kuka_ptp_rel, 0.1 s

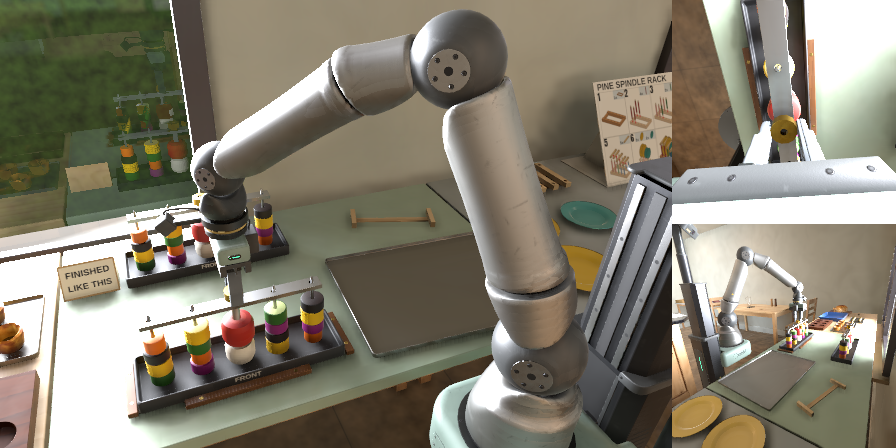R joints 48 18 5 108 -2 54 139, 375 -324 164, 0 0 -100, -2 -100 0, 31. Torso joints 470. Base. Camera 467 358 718, -31 -79 -53, -93 36 1

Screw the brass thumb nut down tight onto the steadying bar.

PTP_REL {A1 -0.20, A2 0.02, A3 -0.42, A4 -0.02, A5 0.22, A6 -0.04, A7 2.09}
GRIP(45.7)
